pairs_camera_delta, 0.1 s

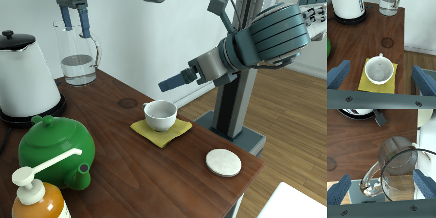R -281 -257 719, -1 83 56, -71 -40 58, 110. L 41 -73 490, -64 19 75, 63 -43 65, 110. Camera 392, 1 -83 -56

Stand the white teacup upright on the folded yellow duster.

done
